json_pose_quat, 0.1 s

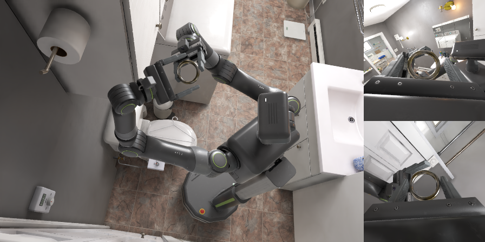R 339 236 1838, -75 61 27, -39 -73 57, 70. L 335 245 1849, -15 -99 -2, -89 14 -42, 90. Camera 44 569 2459, 27 -31 -91, -61 -78 9
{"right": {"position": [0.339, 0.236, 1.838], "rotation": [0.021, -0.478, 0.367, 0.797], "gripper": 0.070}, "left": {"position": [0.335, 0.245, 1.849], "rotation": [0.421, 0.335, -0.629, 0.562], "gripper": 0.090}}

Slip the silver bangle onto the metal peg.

{"right": {"position": [0.339, 0.238, 1.840], "rotation": [0.022, -0.477, 0.367, 0.798], "gripper": 0.061}, "left": {"position": [0.336, 0.244, 1.849]}}
